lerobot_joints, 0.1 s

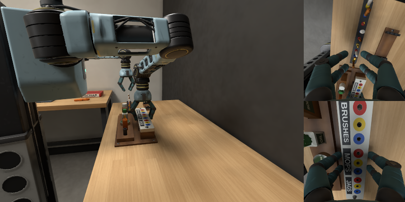R joints 95 12 -109 104 -90 71 -74, 366 23 56, -1 0 -100, 96 -26 -1, 57, tips 19 -35 131, 19 38 131, -19 38 131, -19 -36 131. L joints 114 83 -114 124 -88 89 37, 380 333 146, 0 0 -100, 100 -6 0, 27, tips 19 22 131, 19 -22 130, -19 -21 131, -19 21 131. Torso joints 673. Base. Camera 105 -625 309, 42 87 -25, 90 -43 -1
{"right_j1.pos": 94.8, "right_j2.pos": 12.3, "right_j3.pos": -109.2, "right_j4.pos": 104.2, "right_j5.pos": -89.6, "right_j6.pos": 70.9, "right_j7.pos": -73.7, "right_grip.pos": 51, "right_thumb_x.pos": 18.9, "right_thumb_y.pos": -35.5, "right_thumb_z.pos": 130.6, "right_index_x.pos": 18.6, "right_index_y.pos": 37.7, "right_index_z.pos": 130.8, "right_middle_x.pos": -18.6, "right_middle_y.pos": 37.5, "right_middle_z.pos": 130.9, "right_ring_x.pos": -18.6, "right_ring_y.pos": -35.7, "right_ring_z.pos": 131.1, "left_j1.pos": 113.9, "left_j2.pos": 83.2, "left_j3.pos": -113.7, "left_j4.pos": 124.1, "left_j5.pos": -88.0, "left_j6.pos": 88.7, "left_j7.pos": 36.7, "left_grip.pos": 24, "left_thumb_x.pos": 18.6, "left_thumb_y.pos": 21.6, "left_thumb_z.pos": 130.9, "left_index_x.pos": 18.6, "left_index_y.pos": -21.7, "left_index_z.pos": 130.5, "left_middle_x.pos": -18.6, "left_middle_y.pos": -21.5, "left_middle_z.pos": 130.9, "left_ring_x.pos": -18.6, "left_ring_y.pos": 21.0, "left_ring_z.pos": 130.9, "t1.pos": 672.9, "forward.pos": 0.0, "left.pos": 0.0, "turn_left.pos": 0.0}

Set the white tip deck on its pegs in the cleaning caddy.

{"right_j1.pos": 96.2, "right_j2.pos": 13.5, "right_j3.pos": -107.9, "right_j4.pos": 105.3, "right_j5.pos": -88.0, "right_j6.pos": 72.2, "right_j7.pos": -72.7, "right_grip.pos": 82, "right_thumb_x.pos": 18.9, "right_thumb_y.pos": -59.5, "right_thumb_z.pos": 130.6, "right_index_x.pos": 18.6, "right_index_y.pos": 60.7, "right_index_z.pos": 130.8, "right_middle_x.pos": -18.6, "right_middle_y.pos": 60.5, "right_middle_z.pos": 130.9, "right_ring_x.pos": -18.6, "right_ring_y.pos": -59.7, "right_ring_z.pos": 131.1, "left_j1.pos": 110.0, "left_j2.pos": 75.7, "left_j3.pos": -114.3, "left_j4.pos": 128.5, "left_j5.pos": -89.5, "left_j6.pos": 83.4, "left_j7.pos": 41.2, "left_grip.pos": 25, "left_thumb_x.pos": 18.6, "left_thumb_y.pos": 21.9, "left_thumb_z.pos": 130.8, "left_index_x.pos": 18.6, "left_index_y.pos": -22.3, "left_index_z.pos": 130.4, "left_middle_x.pos": -18.6, "left_middle_y.pos": -22.1, "left_middle_z.pos": 130.8, "left_ring_x.pos": -18.6, "left_ring_y.pos": 21.5, "left_ring_z.pos": 130.8, "t1.pos": 672.9, "forward.pos": 0.0, "left.pos": 0.0, "turn_left.pos": 0.0}
